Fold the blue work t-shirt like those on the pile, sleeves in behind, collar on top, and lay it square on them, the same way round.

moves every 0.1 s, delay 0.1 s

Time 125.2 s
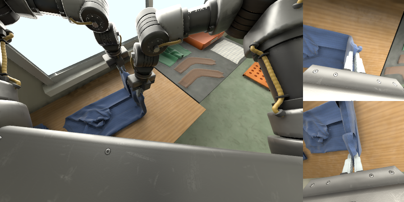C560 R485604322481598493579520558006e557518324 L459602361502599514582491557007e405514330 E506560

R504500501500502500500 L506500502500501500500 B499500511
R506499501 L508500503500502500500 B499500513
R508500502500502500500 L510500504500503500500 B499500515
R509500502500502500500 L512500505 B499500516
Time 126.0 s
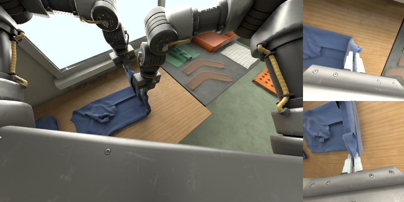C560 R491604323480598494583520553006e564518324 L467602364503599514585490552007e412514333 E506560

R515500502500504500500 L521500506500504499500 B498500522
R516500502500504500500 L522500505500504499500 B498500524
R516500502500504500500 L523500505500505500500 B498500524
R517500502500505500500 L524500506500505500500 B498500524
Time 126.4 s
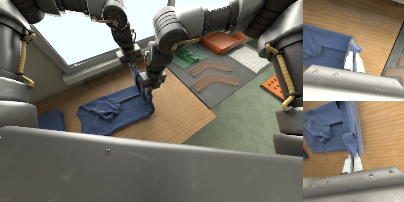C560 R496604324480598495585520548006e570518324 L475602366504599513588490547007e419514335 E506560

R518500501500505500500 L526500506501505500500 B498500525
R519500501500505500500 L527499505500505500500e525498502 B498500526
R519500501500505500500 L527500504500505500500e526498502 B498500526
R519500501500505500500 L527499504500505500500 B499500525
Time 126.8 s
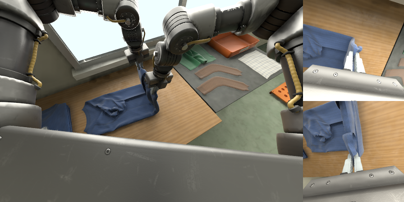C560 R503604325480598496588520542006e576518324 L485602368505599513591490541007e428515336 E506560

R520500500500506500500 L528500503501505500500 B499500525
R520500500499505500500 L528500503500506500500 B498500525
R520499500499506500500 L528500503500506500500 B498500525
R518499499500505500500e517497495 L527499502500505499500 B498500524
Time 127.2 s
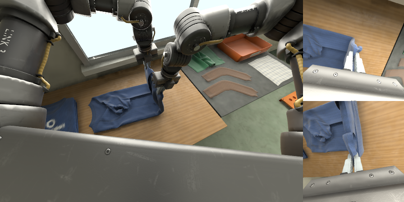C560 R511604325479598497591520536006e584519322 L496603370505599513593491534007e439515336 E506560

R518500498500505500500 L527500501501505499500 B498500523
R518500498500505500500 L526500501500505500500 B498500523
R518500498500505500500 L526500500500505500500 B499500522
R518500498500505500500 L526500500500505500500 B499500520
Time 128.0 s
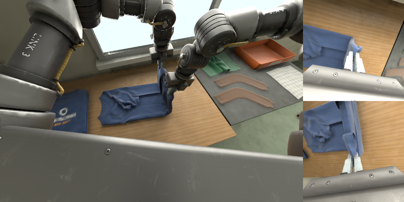C560 R524604324479598500595520524006e597519319 L515602370507599512597490521007e457517335 E506560

R513500498500504499500 L518501499500503500500 B499500513
R511500498500503500500 L517500499500503500500 B499500511
R510500497500503500500 L515499498500503500500 B500500510
R509500497 L513499498 B500500508
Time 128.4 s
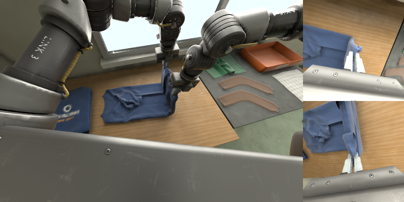C560 R529604323480598501596520519006e602518317 L522603370508599512598490517007e464518333 E506560

R508500498500502500500 L511500498500502500500 B500500506
R506500499500502500500 L509500499500502500500 B499500504
R505500498 L508500498
R504500498500501500500 L506499498500501500500
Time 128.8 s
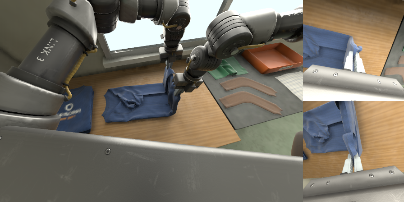C560 R532604322480598502597520516006e605519316 L526603369508599511598490514007e468519331 E506560

R503500498 L505500499500501500500
R502500499 L503500500
hold
hold
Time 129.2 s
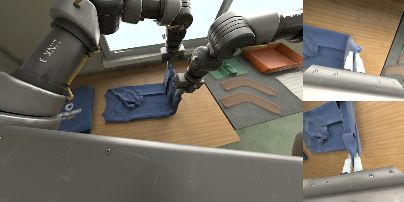C560 R533604322480598502597520516006e606519316 L528603369508599511599490513007e470519331 E506560

hold
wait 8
R496495499 L496495499
R491490498 L491489498
R484482498 L483481497500500499500
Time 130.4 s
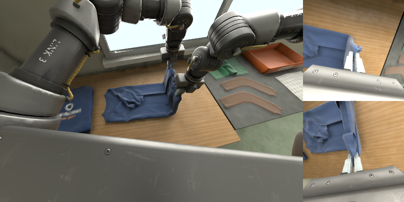C560 R533604322480598502597520516006e605518316 L528602369508599511599490513007e469518331 E506560

R478477497500501500500 L477476497500501498500
R474474497 L472474497
R472477496 L471476495500501498500
R471480496 L470479495
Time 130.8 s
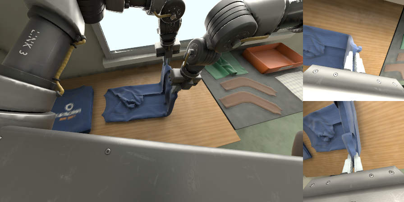C560 R526596321480598503597520515006e599512316 L520594368510599512599489513007e459512332 E506560

R471484495 L469482496500500498500
R469487495 L467486496500500498500
R467492496 L466491495500500498500
R466502496e466499507 L465502495500500497500
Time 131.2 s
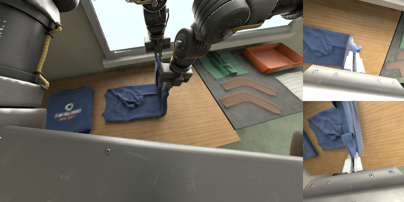C560 R514589319480598503597520515006e588507318 L508587366512598512598486512007e444507333 E506560

R467513496e466506509 L465515495500500497500
R469524495e465513510 L466527495500501496500
R470529496 L468531496500501497500
R473529496 L470532496500501497500e463519502
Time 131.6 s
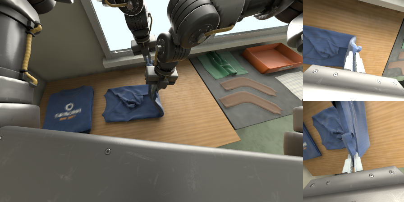C560 R502593318480598502597520515006e575509321 L495591364516598513598482512006e428510334 E506560

R474527496 L471529496500500497500
R475526496 L472528496500500497500
R475525496 L474527496
R477524497 L476526496500500498500
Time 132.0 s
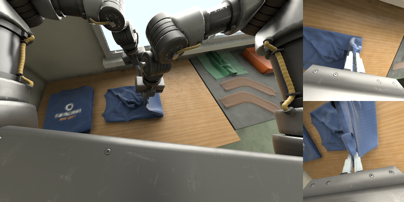C560 R493603316480598502597520515006e563517324 L485602363520597513597478511006e414518334 E506560

R480521497 L479522497
R485516497 L484516498501500498500
R491510498 L490511498
R496505499 L495506498
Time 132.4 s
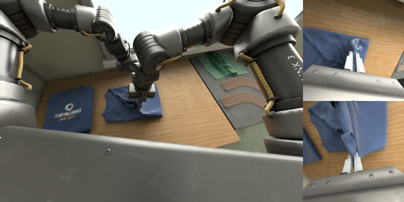C560 R484612315480598502597520515006e554523325 L475612362523597513596476511006e405524333 E506560

hold
hold
hold
hold
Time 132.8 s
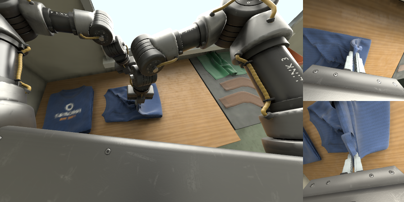C560 R482614315480598502597520515006e552525325 L474613361523596513596475511006e403526333 E506560

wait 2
R500493500 L500493500
R500486500 L500485500
R499475500 L500474500
R499469499 L500467499
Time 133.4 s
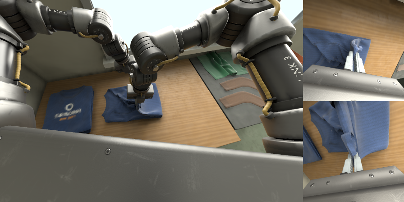C560 R482611315480598502597520515006e553523325 L474611361523596513596475511006e403524332 E506560

R498463499 L500463499e500475492
R499464499 L500463500e500474491
R499471500 L500470500
R499478500 L500477500
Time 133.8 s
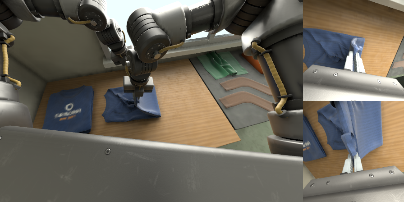C560 R482598315480598503597520515006e554514322 L474598361523596514596475511006e402515330 E506560

R499488500499500500500 L500488500
hold
hold
hold
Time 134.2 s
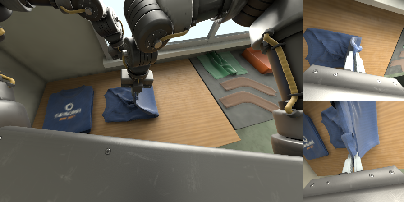C560 R482592315480598502597520515006e555510321 L474592361523596513596475511006e402511328 E506560

hold
hold
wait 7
R498499499 L498499500
R496498499 L496498499
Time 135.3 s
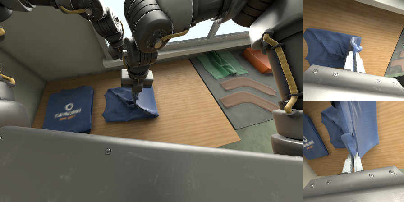C560 R482593315480598502597520515006e555510321 L474592361523596513596475511006e402511328 E506560

R492496499500500501500 L493497499
R489495498 L490496498
R488495498500500502500 L488497498
R487497498e491498498 L487498498
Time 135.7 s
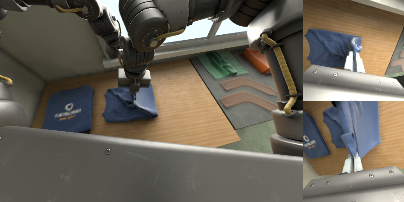C560 R478591314479598502597521515006e553509321 L471591361523596513596475511006e400511327 E506560

R487505498500500502500e490502499 L487505498
R487513498500500502500 L487512498
R487521498500500502500 L486522498
R487526499500500503500 L486527499
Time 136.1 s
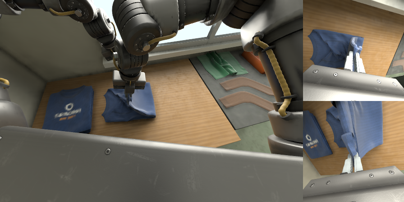C560 R473594314477597502596523515006e549510320 L466593360523596513596475511006e396513326 E506560

R487530498499500503500 L485531498
R487532498499500503500 L485533498
R489529498500500502500 L487530497e491517500
R491523499500500502500 L490524498
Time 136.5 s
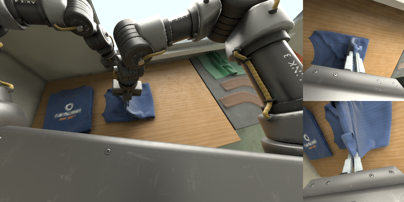C560 R468605313473596501595526515006e545519322 L460605359523596513596475511006e391520325 E506560

R495513499 L494513498
L498505499500500500500
hold
hold
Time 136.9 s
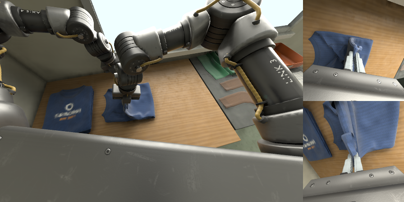C560 R466610312472596501595527515006e543525323 L458610359523596513596475511006e389524325 E506560

hold
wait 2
R501500500 L502500501 B500500502
R502500501 L503500501500501500500 B500500505
R503500501500501500500 L504500501 B500500508
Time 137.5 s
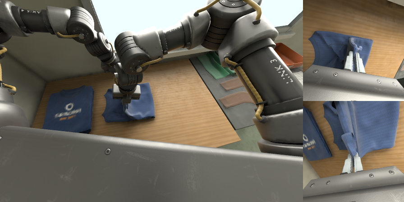C560 R467610313472596501595527515006e543525323 L458610359523596513596475511006e389524326 E506560

R504499501 L505499501500501500500 B500500511
R505499501500502500500 L507499502500501500500 B500500514
R506499502 L509499502500502500500 B500500517
R508500502500503500500 L512500503500503500500 B500500519
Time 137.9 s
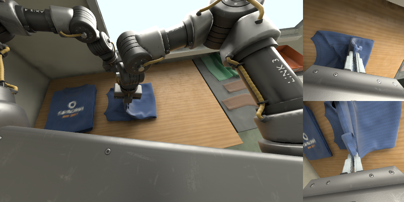C560 R468610313472596501595527513006e544524324 L460610360523596513596475510006e391524327 E506560

R510500503500503500500 L515500504500503500500 B500500521
R512500503500504500500 L518500505500504500500 B500500522
R513500504500504500500 L520500504500504500500 B500500523
R515500504500504500500 L522500504500504500500 B500500524
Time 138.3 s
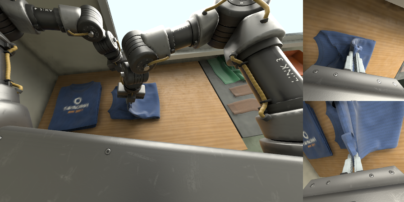C560 R472610314472596502596527509006e549524324 L466610361524596511597476505006e397524330 E506560

R515500504500504500500 L523500504500504500500 B500500524
R515500503500505500500 L523499504500505499500 B500500523
R516500503500505500500 L523499504501505499500 B500500522
R516500503500505500500 L523500504501505500500e522498507 B500500521
